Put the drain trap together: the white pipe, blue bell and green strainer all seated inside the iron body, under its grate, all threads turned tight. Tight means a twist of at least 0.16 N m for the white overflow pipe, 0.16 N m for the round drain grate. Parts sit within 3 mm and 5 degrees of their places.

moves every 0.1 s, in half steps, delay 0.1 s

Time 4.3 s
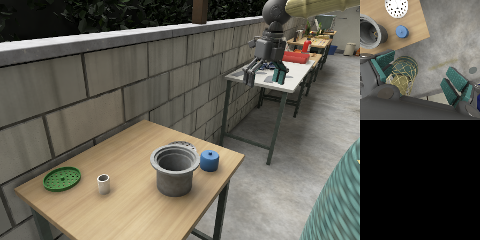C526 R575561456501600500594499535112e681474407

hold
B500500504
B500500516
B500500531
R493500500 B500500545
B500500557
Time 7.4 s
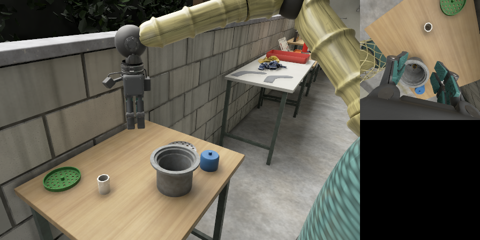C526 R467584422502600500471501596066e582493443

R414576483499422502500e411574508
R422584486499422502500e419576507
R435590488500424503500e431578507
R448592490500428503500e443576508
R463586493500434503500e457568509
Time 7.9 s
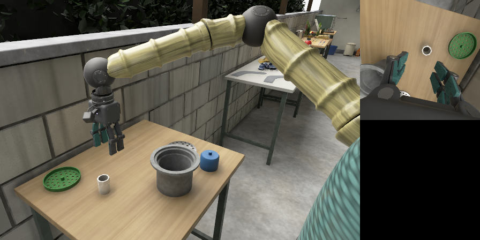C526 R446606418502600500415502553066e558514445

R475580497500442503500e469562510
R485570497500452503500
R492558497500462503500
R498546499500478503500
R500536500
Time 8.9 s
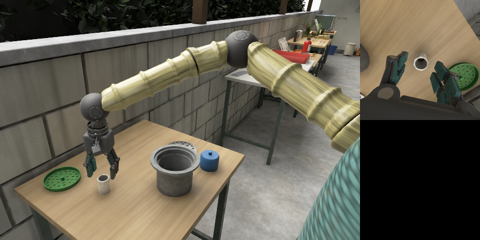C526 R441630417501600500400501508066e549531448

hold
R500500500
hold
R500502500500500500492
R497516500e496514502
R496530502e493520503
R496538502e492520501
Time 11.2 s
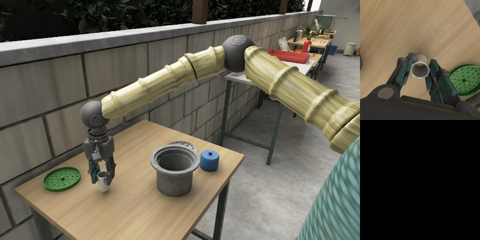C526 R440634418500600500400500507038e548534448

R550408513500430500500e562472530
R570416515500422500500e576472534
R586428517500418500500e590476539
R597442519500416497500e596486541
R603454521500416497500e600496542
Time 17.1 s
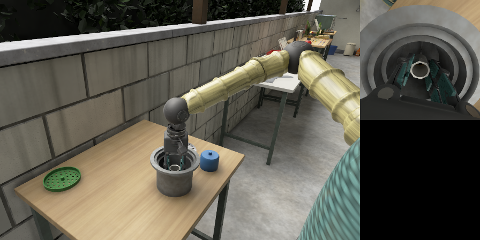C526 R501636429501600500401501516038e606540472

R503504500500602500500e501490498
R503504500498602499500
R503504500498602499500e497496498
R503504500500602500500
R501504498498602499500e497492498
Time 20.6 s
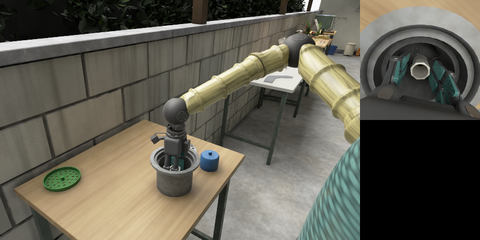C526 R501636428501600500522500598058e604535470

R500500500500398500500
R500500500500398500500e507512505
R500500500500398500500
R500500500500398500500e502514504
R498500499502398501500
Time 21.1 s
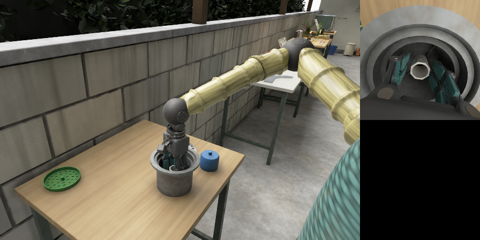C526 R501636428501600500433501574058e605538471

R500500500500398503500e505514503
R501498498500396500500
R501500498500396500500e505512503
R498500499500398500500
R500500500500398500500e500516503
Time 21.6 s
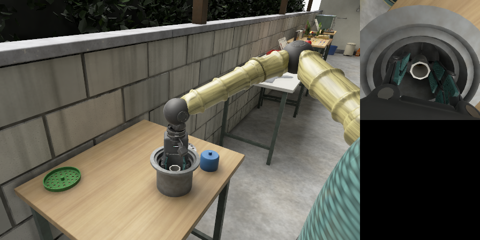C526 R501636428501600500401501486058e606541472

R500498500500398500500
R500500500500398500500e505510503
R500500500500396500500
R500500500500408500500e505510503
R500500500500428500500
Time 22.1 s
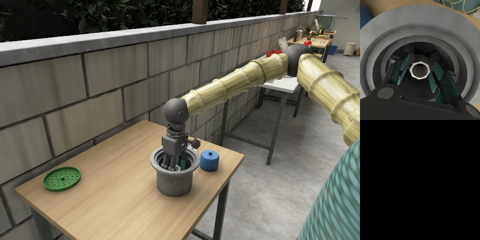C526 R501636429501600500455500411058e606543473

R500500500500454500460
R500500500500478500460
R501500498500494500460
R500500500500500500461
hold
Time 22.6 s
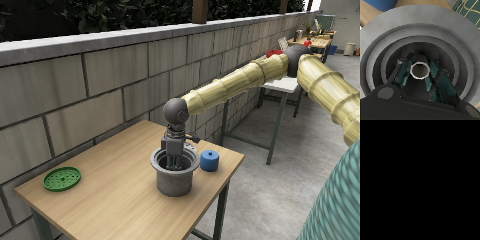C526 R501636429501600500492500400038e607544473

hold
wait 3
R500500500500544500500e500502500
R500500500500586500500
R500500500500602500500e503492500
R500500500500602500500e498498499
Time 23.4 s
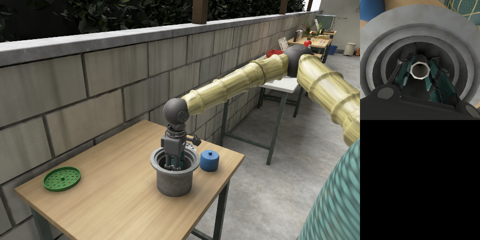C526 R501636429501600500461500408038e607543473

R500500500500602500500
R500500500500604500500e495492497
R500500500500604500500
R500500500500604500500e495492497
R500500500500602500500
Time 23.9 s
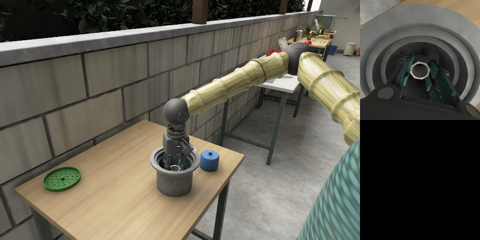C526 R501636429500600500402500480038e606541472

R500500500500602500500e497492498
R500500500498604499500
R500500500498604499500e495492497
R500500500498602499500
R500500500498604499500e500490497
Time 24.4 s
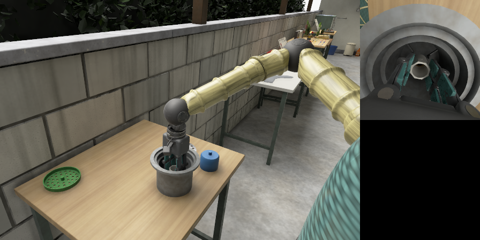C526 R501636429500600500435500576038e605538471

R500500500498604499500e495492497
R500500500498604499500e495490497
R500500500498604499500e495488497
R500500500498604499500e493490495
R500500500498602499500
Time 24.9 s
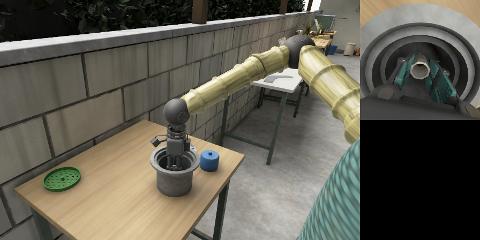C526 R501636429500600501517499599038e605535471

R500500500498602499500e498488496
R501500498498602499500
R501500498497604500500e498490496
R501500498497604500500e498490496
R501500498497602500500e498490496
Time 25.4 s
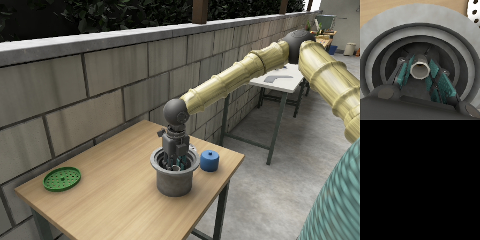C526 R501636429501600501591499542038e603531469

R501500498499602502500e496490495
R501500498500604500500
R501500498499602502500e496484492
R500500497500588500500
R501500498500568500520e498490496
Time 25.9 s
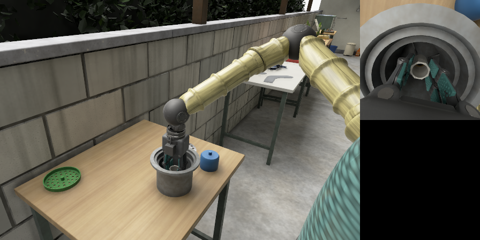C526 R501636429501600500586499449038e602527467

R501500498499540502500
hold
R498500499500472500500
R498500499501428498500e501514506
R498500499500402500500
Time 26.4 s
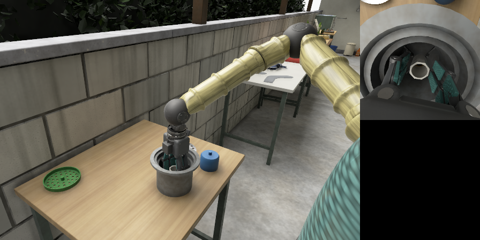C526 R501637428501600500571500430058e601525467

R500500500500398500500e510518510
R500498500502398501500
R500500500500398500500e507518507
R500500500500398500500e507520507
R500500500500396500500e507518507
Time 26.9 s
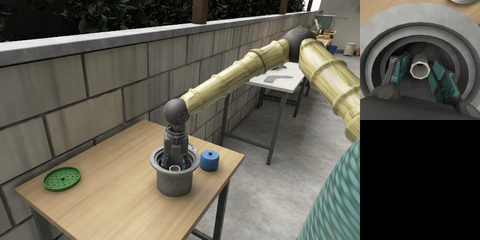C526 R501637428501600500599499516058e603530469

R500500500500396500500
R498500499500398500500e504516505
R498498499500398500500
R500500500500398500500e505516506
R501500498500398500500
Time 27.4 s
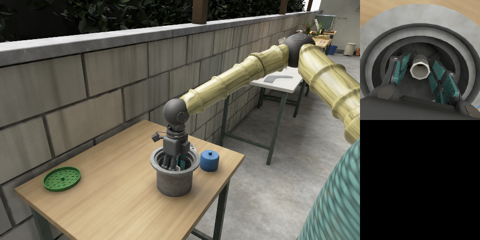C526 R501636429501600500533500594058e604535471

R501500498500398500500e502514504
R498498499500398503500
R500500500500398503500e505516503
R500500500500396500500
R500500500500398500500e500514503
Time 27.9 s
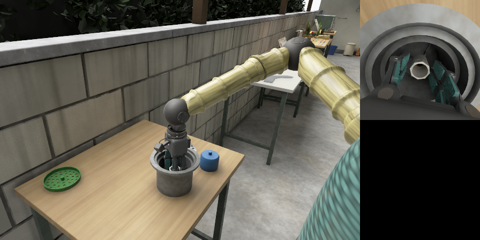C526 R501636429500600500450500586058e605538471

R498500499500398500500e502514504
R501500498500398500500e500514503
R500500500502396501500
R498500499502396501500e505508503
R500498497500398500500e500514503
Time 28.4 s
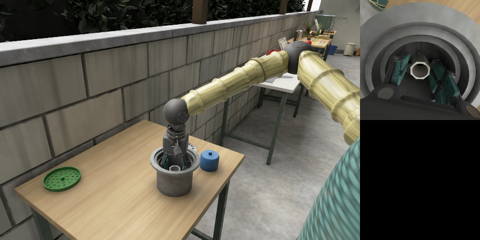C526 R501637429501600500400501507058e606541472

R501500498500398500500
R500500500500398500500e503510502
R500498500500398500500
R500500500500398500500e505510503
R500500500500406500500
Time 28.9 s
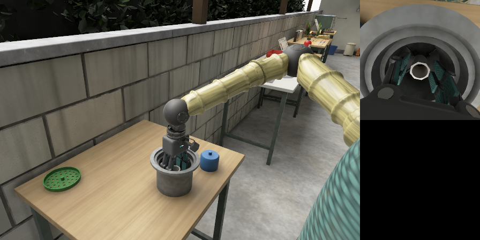C526 R501637428501600500437501422058e606543473

R500500500500426500500e503508502
R498500499500450500460
R500500500500476500460
R500498500500494500460
R500500500500500500460
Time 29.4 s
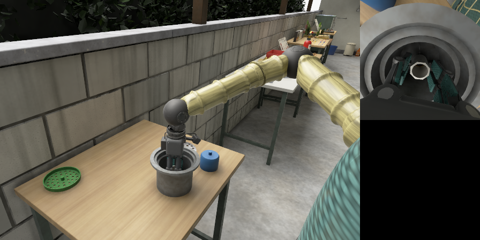C526 R501637429501600500491500400040e607545473

hold
hold
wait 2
R500500500500542500500e502500501
R500500500500586500500
R500500500500602500500e501490498
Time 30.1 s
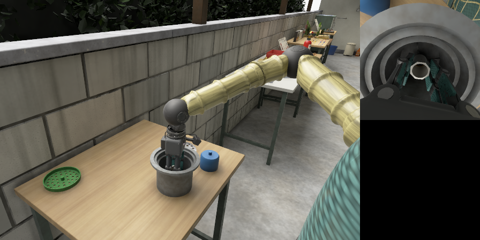C526 R501637429501600500470500404039e607545473

R500500500500604500500e503496500
R500500500500604500500
R500500500500602500500e497490498
R500500500500602500500e497494498
R500500500500602500500
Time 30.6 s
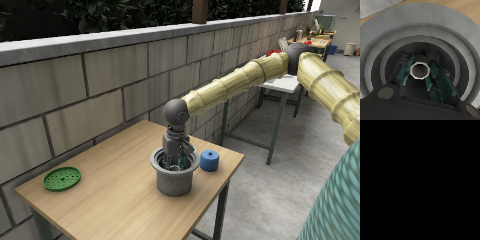C526 R501637429501600500402501480039e606542472

R500500500500602500500e495492497
R500500500500604500500
R500500500500604500500e497494498
R500500500500602500500
R500500500500602500500e500488497
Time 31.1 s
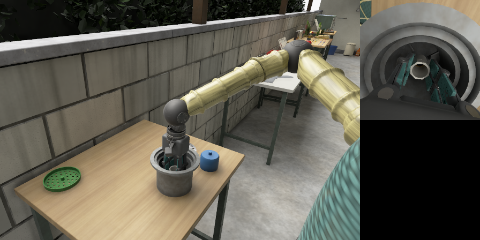C526 R501637429501600500422500562039e605540472

R500500500498604499500e495492497
R500500500498604499500
R501500498498602499500e500486497
R501500498498604499500e501490498
R501500498498604499500e497492498
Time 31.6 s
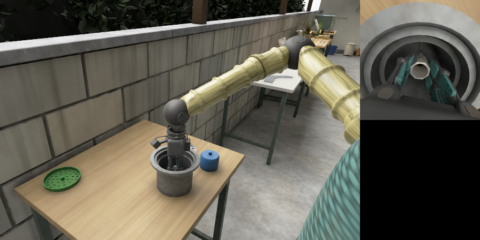C526 R501637429501600501507499600039e605536471

R501500498498602499500
R501500498498602499500e498488496
R501500498498604499500e500492497
R501500498497604500500
R501500498499604502500e496486495
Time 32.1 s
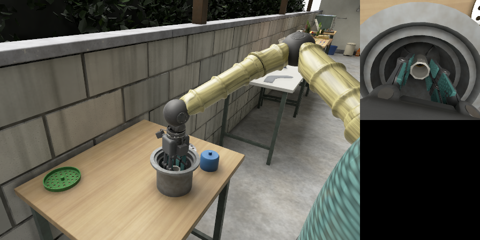C526 R501637429501600501586499551039e603533470

R501500498500602500500
R501500498499602502500e495490494
R500500497500602500500
R501500498500602500500e496486495
R501500498499588502500
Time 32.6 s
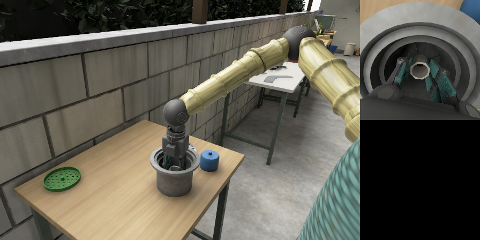C526 R501637429501600501591499458039e602528468

R501500498499570502519
R501500498500542500500e500492497
R500500497500514500500
R500500500500470500500
R499498502500424500500e507516507
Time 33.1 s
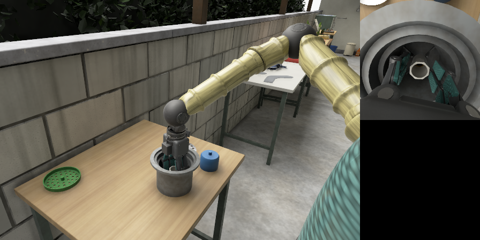C526 R501637428501600500567499426058e601526467

R498498499500402500500
R500500500499398502500e507520507
R498500499500398500500e509520509
R500500500500400500500
R500500500500400500500e505516506
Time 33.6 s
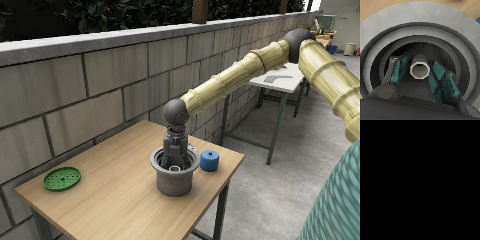C526 R501637429501600500600499507058e603530469

R500498497500400500500
R501500498500400500500e505516506
R500500500502400501500
R500500500502398501500e508514506
R498500499500400500500
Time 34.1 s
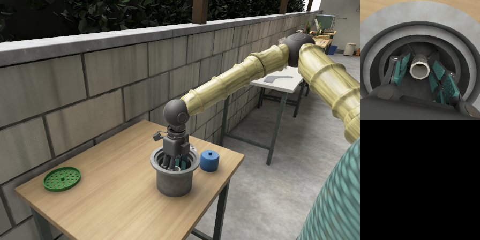C526 R501637429501600500553499585058e604534470

R498500499500400500500e504516505
R500500500500400500500
R500500500500400500500e502514504
R500500500500408500500
R500500500500426500500e505512503
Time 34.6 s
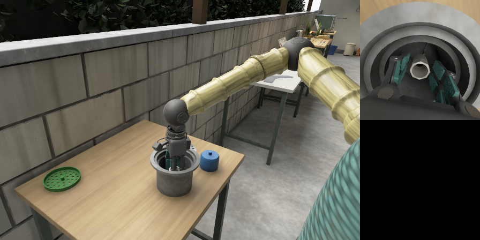C526 R501637429501600500462500593058e605537471

R501498498500450500460
R501500498500476500460
R498498499500492500460
R498500499500500500460
R498500499500502500490
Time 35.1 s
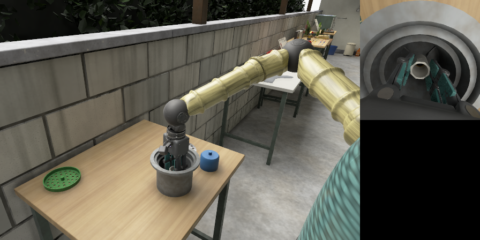C526 R501637429501600500435501576039e605539472

R498500499500500500490
R498500499500500500490
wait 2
R498500499500542500500e500498500
R500500497500584500500
R498500499500600500500e497490498
R498500499500602500500
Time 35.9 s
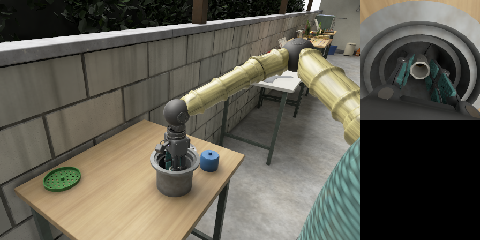C526 R501637429501600500461500592039e605537471

R498500499500600500500e495492497
R498500499500600500500
R498500499500600500500e500488497
R498500499500600500500
R500500500500602500500e500490497
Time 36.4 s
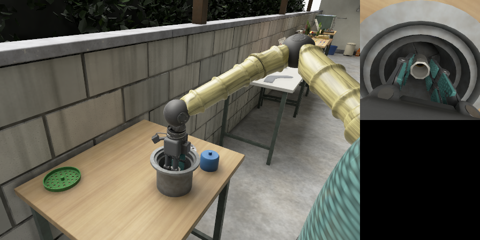C526 R501637428501600500552499585039e604534470

R500500500500602500500
R500500500498596499500e498486496
R500500500498574499500
R500500500500550500500e498496499
R500500500500532500500
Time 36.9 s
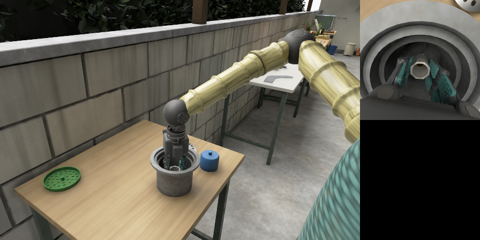C526 R501637428501600500599499512039e603531469

R500500500500522500500
R500500500500512500500
hold
hold
hold
R500500500500502500519
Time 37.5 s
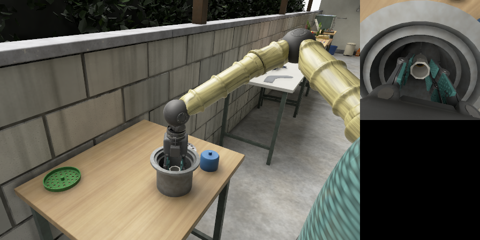C526 R501637428501600500600499499039e603530469

hold
hold
hold
R501494498
R500474500
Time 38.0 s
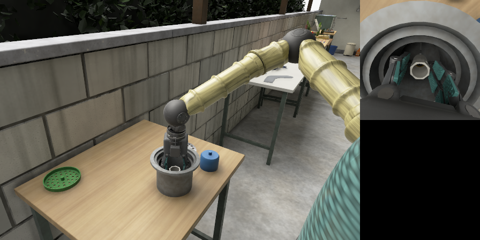C526 R501637429501600500600499498058e603530469

R500450500500498500508e513484495
R502422501500484500500e528476495
R510408507500468500500e541472495
R530410526500458500500e566480497
R554428545501452498500e588496504
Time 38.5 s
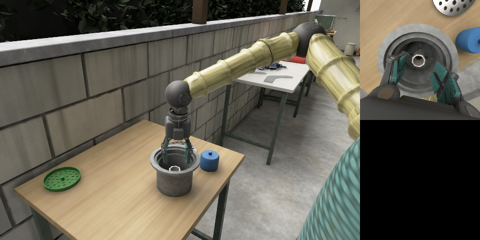C526 R503619430500600500599500514066e609525468

R574458565501450498500e603516507
R583488573500452500500e610532507
R583508573500454500500e607540505
R578514570501454498500e596544502
R571522563501458498500e582542499
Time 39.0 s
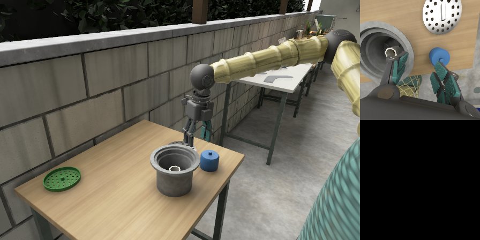C526 R523613448500600500583500556066e636530469

R559528552501466498500e566536497
R544536538501472498500e543532498
R529542525501476498500e526528501
R515540513501486498500e510520503
R507534505e500512503
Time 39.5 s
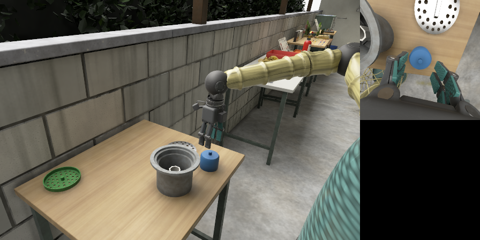C526 R536622459500600500564500577066e652540469

R502520501
R500508500
hold
hold
R498500499
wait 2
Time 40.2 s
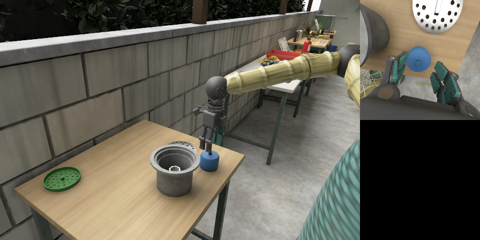C526 R536626459501600500563500577066e653541469

R502516494500500500465
R503532490
R500532493
R500522497500500500463
R500512497
